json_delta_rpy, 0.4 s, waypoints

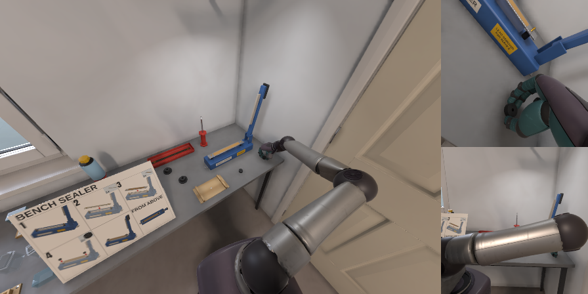R 584 -349 758, 7 -16 -98, 92 38 0, 20, tips 15 29 124, 24 64 125, 7 64 125, -10 40 66, -21 39 60. Base. Camera 22 127 1461, 71 -22 -67, -29 -96 0

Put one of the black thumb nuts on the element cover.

{"arm": {"position": {"x": 0.2, "y": 0.3, "z": 21.8}, "grip": 0.04, "thumb": {"thumb_x": 1.0, "thumb_y": 12.0, "thumb_z": -3.0}, "index": {"index_x": -1.2, "index_y": -7.0, "index_z": -1.6}, "middle": {"middle_x": -0.9, "middle_y": -6.0, "middle_z": -2.0}, "ring": {"ring_x": 0.1, "ring_y": -0.1, "ring_z": -5.2}, "little": {"little_x": 1.5, "little_y": 0.1, "little_z": -5.3}}, "base": {"forward": -0.1, "left": 0.1, "turn_left": 0.0}}
